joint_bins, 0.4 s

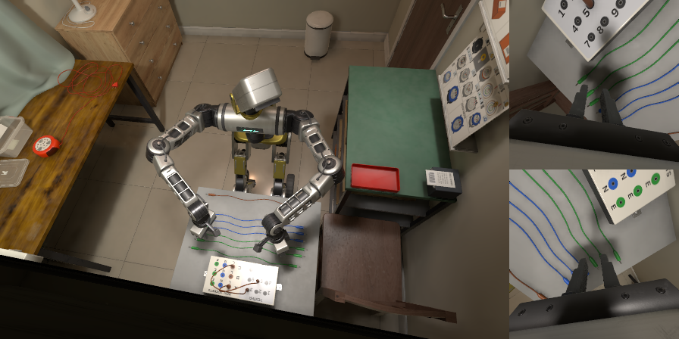R joints 113 23 -118 80 -73 73 -20, 544 -129 115, 15 -3 -99, 93 -33 15, 24. L joints 108 27 -113 77 -87 78 -10, 573 188 114, 22 16 -96, -82 -51 -28, 24. Torso joints 307. Base. Camera 797 219 1265, -44 -15 -88, -16 98 -9

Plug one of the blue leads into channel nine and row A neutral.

129 102 104 130 116 176 108 55 133 123 104 145 121 170 75 55 128 128 128 128
